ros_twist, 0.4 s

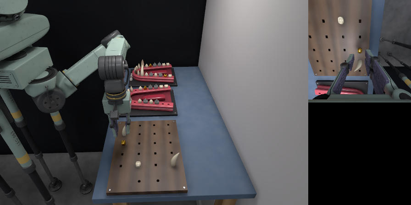R 573 -119 78, 0 0 -100, -99 -17 0, 30. Camera 770 -622 584, -12 80 -59, 99 14 -1

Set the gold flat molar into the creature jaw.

twist: {linear: {x: -0.002, y: -0.003, z: -0.048}, angular: {x: 0.00, y: 0.00, z: 0.00}}
gripper: {position: 0.030}
